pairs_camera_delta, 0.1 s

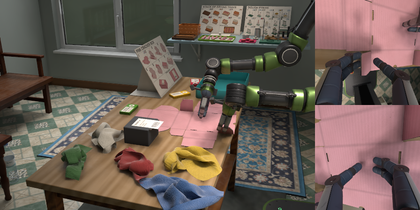R 210 44 1672, -20 96 18, 21 -14 97, 24, tips 0 -22 145, 12 21 147, -12 19 145. L 274 84 1484, -14 73 67, 30 -61 73, 27, tips 0 22 146, 12 -22 147, -12 -21 147. Base. Camera 1466, -2 -93 -37

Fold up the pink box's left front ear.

R: position x=-2 y=+4 z=+1 rotation rx=-0.2 ry=-0.5 rz=+1.3 grip=+15 thumb thumb_x=+0 thumb_y=+0 thumb_z=+0 index index_x=+0 index_y=+1 index_z=-1 middle middle_x=+0 middle_y=+28 middle_z=+7 | L: position x=+11 y=-31 z=+41 rotation rx=+0.1 ry=+0.1 rz=-0.1 grip=-1 thumb thumb_x=+0 thumb_y=+0 thumb_z=+1 index index_x=+0 index_y=+1 index_z=+0 middle middle_x=+0 middle_y=+0 middle_z=+0 | base forward=+0 left=+0 turn_left=+0.0
